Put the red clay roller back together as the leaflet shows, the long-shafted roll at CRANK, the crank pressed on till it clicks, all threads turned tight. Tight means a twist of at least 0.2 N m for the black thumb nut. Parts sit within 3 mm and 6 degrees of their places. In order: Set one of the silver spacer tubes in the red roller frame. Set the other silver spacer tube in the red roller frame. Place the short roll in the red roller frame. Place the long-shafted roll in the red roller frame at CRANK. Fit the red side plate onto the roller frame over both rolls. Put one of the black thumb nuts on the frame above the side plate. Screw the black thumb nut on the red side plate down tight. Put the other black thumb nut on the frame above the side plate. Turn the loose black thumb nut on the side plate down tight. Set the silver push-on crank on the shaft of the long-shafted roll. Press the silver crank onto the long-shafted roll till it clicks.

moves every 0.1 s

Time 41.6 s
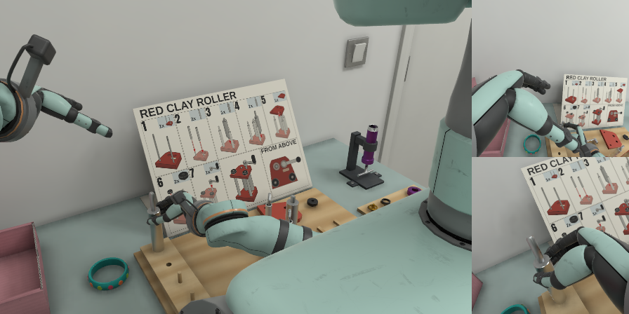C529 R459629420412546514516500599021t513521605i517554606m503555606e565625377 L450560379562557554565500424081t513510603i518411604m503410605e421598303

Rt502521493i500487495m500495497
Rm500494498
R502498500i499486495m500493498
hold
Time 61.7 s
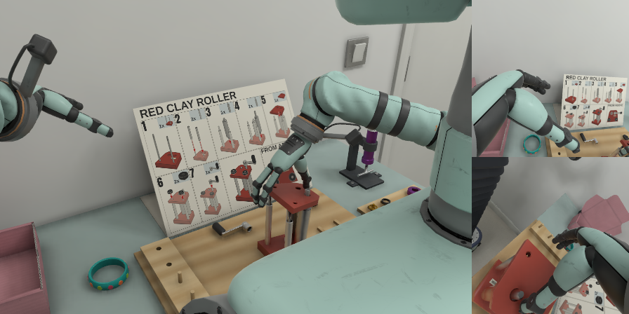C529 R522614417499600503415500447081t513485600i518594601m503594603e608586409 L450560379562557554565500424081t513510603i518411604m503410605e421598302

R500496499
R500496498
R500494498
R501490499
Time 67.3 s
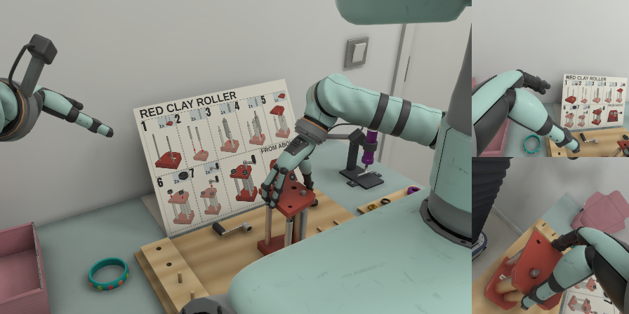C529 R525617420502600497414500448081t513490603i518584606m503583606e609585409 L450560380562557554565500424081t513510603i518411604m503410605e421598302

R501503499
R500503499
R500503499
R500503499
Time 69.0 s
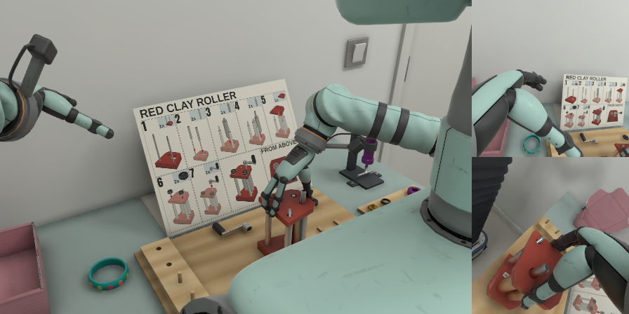C529 R525622420502600497414500448081t513490603i518585606m503583606e609588408 L450560380562557554565500424081t513524596i518398597m503400599e421598302

Lt500507493i500492493m500491493
Lm500495496
Lt500502498
Rt501527504i499487503m500492500 L501499499t500499501i500503502m500503502
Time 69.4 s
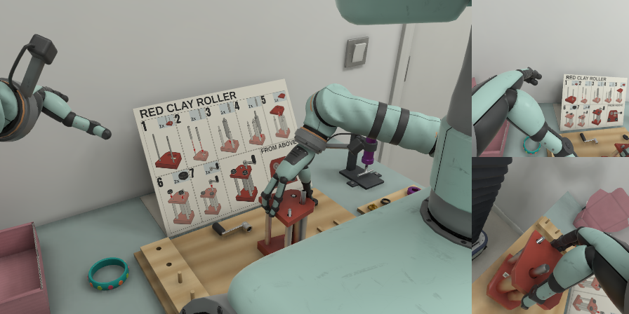C529 R525622420502600497414500448081t513490603i518585606m503583606e609588408 L450560380562557554565500424081t513531590i518390590m503390592e421598302

Rt500510502i500495501m500497500 L509504503500501501500t500493506i500508507m500509507
Rt500499500i500501500m500501500 L519509507499502502500t500489509i500512509m500512509
Ri500502499 L529515512498503503500t500490508i500511508m500507506e512507516
Rt500499499i500503499m500502500 L537520516497503504500t500493504m500505503e517509521
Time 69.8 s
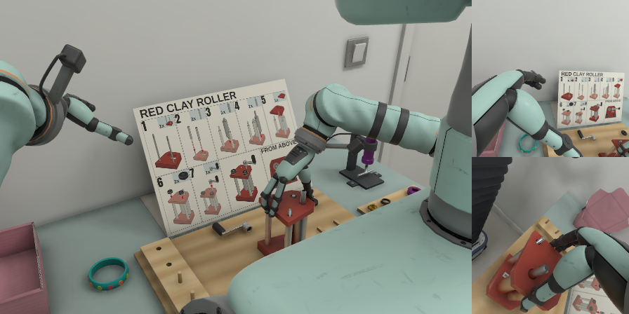C529 R525622420502600497414500448081t513488603i518585606m503584606e609588408 L457564383562560551563500422081t513522597i518401598m503400600e424600307

R501498499t500499499i500504499m500503500 L541522518497503504500t500498502i500502501m500501500e520509523
R501497499t500498498 L540522518497504505500t500494502i500510504m500507502e521510522
R500488499t500498499i500504499m500503500 L540523518497504505500t500503497i500501500m500501501e523510521
R500478499t500501501i500497501m501500499 L540524517498504504500t500500499i500499500e524510520
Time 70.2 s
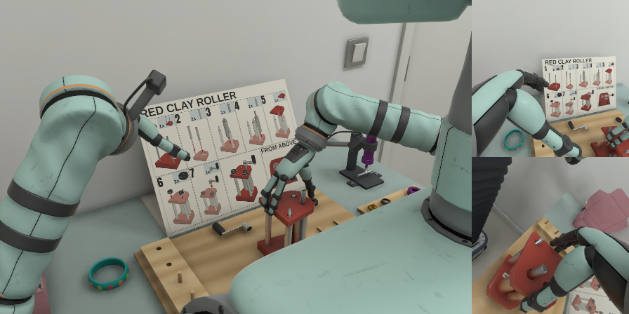C529 R525620420501600497414500448081t513486601i518589604m503587606e609587408 L475576393560567544559500419081t513517600i518408602m503405601e433604317

R504474498500504499500t500508503i500491501m501493499 L537527516498503503500t500492502i500504501m500502500e525513514
R509474499500508499500t500511503i500488501m500490500 L534531515498502503500t500502500i500498499m500499500e526516509
R514482499500513500500t500511502i500490500m500488500 L530535513499502503500t500499501i500501500m500501500
R517493498500517500500t500509501i500490500m500488500 L525540511499502502500t500492503i500505502m500503501
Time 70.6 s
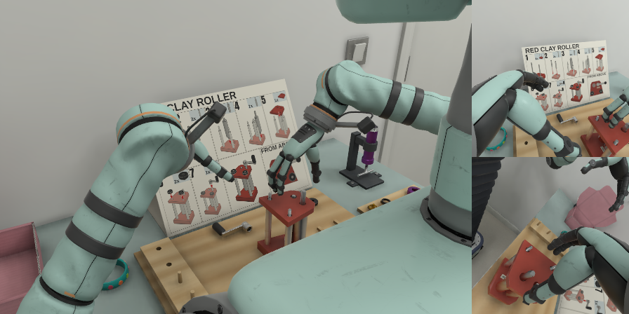C529 R529610420502600497409501459068t513496604i518577606m503578606e615580408 L490590401559571539555500416081t513517600i518406601m503404601e443611321

R519498499501518500500t500511500i500490500m500488500 L522542510499501501500t500501500i500497499m500499500
R519499500501518500500t500511500i500490500m500495500e525497486 L521544510
R518500500500519500500t500511500i500497500m500495500 L520544509500501501500
R518501500500519500500t500502500i500498500m500498500 L519544509i500498499
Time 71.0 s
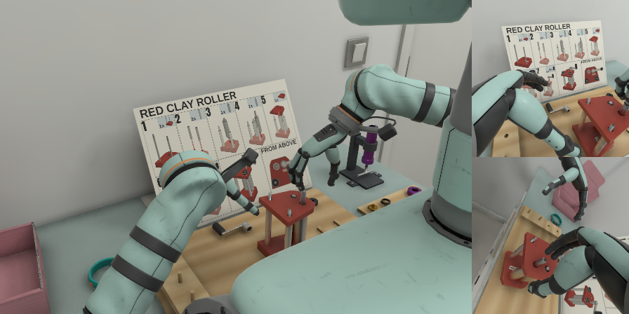C529 R537610421501600498401501487046t513508605i518566606m504568605e627578402 L500610406558573537553500415081t513517600i518404600m503404602e451619318

R517502502501518500500t501514499i499490498m500492499 L519544510499500501500t500501499e513509494
R516503503500518500500t500502500i500498500m500498500 L520544509e504501500
R515505506500518500500i500499500 L519543509500501501500e503500502
R513507510501518499500t500499500i500504500 L516541509e509503502
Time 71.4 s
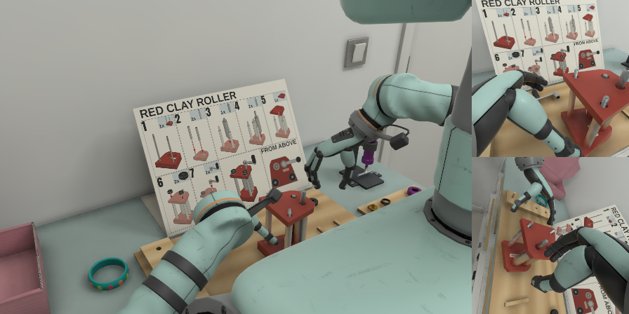C529 R545612423500600498401500516036t513514605i518563605m504563605e636573396 L510630411557574535552500415081t513518599i518404600m503403602e455621318

R510510515501518499500i500502500 L512532507499500500500
R507514520501518500500t500501500 L509522504499500500500
R504518526501519500500 L504511501
R501522532501519500500
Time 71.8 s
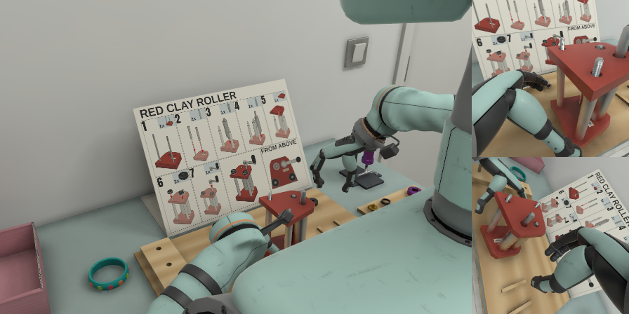C529 R548619433500600498410501543038t513514605i518565605m504564605e636575395 L514641414557575534552500414081t513518599i518404600m503403602e459622318

R498524534501518499500 L499499499
R498524535501518499500
R499524535501519500500
R499524535502519500500
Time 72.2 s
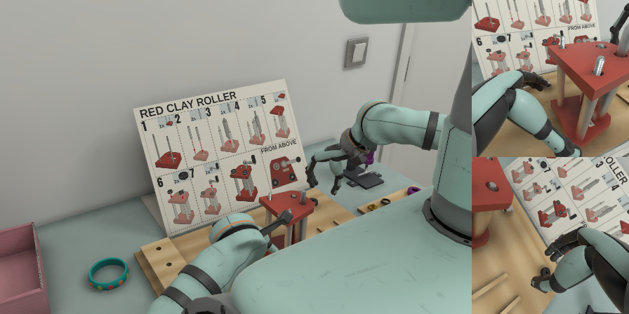C529 R547631449500600498425501567038t513514605i518565605m504564605e629585399 L514641414557574535552500415081t513518599i518404600m503403602e459623318

R498524534502518499500
R498522532502517499500
R499517525502514499500
R499511517501510500500
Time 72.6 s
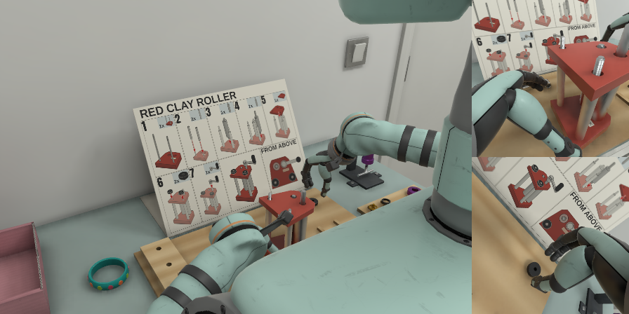C529 R547641464500600499445501583038t513514605i518565605m504564605e620593401 L514641414557575535552500415081t513518599i518404600m503403602e459623318

R499506508501505500500
hold
hold
hold
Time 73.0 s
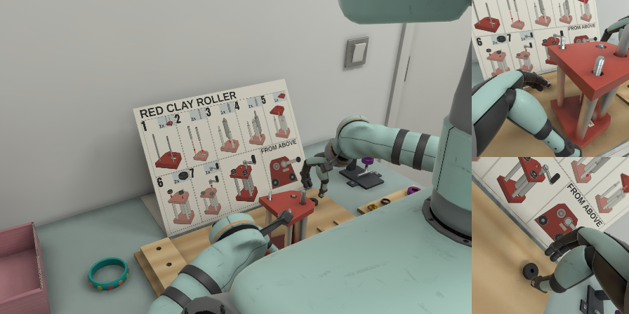C529 R546643466500600500448500586038t513514605i518565605m504564605e618594401 L514641414557574535552500415081t513518599i518404600m503403602e459623318

hold
R499498499
L498498498
R499497499 L497498498
hold
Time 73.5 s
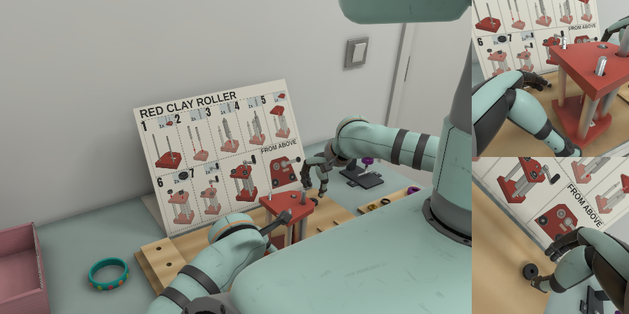C529 R546643466500600500448500586038t513514605i518565605m504564605e617594402 L514641414557574535552500415081t513518599i518404600m503403602e459623318

hold
R499505498
R499512497
R500513498
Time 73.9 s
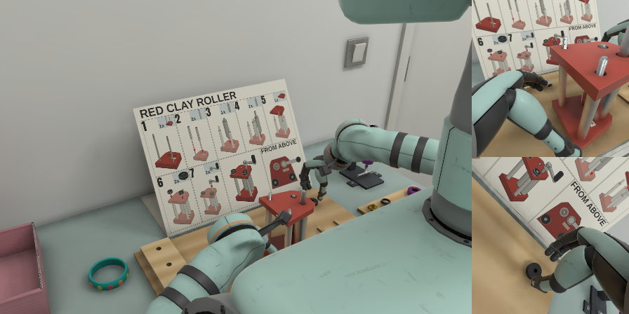C529 R546645466500600500448500586038t513514605i518565605m504564605e617596401 L513641414557574535552500415081t513518599i518404600m503403602e459623318

R500511498t500503500i500497500m500497500
R499510498t500505500i500495500m500495500
R500508498t500505500i500495500m500495500
R500504498t500505500i500495500m500495500
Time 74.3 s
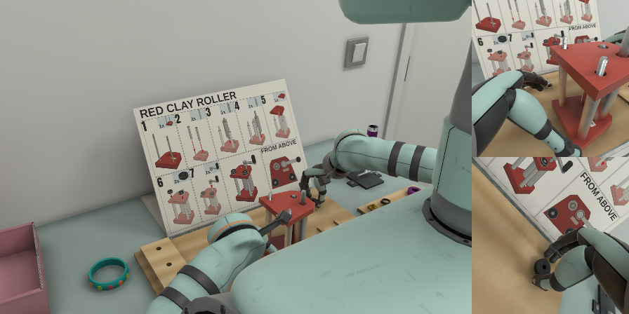C529 R546651466500600500448500586030t513518605i518560605m504560605e616598400 L513641414557574535552500415081t513518599i518404600m503403602e459623318

Rt500505500i500495500m500495500
Rt500505500i500495500m500495500
R499498499t500505500i500494500m500495500
Rt500501500i500499500m500499500
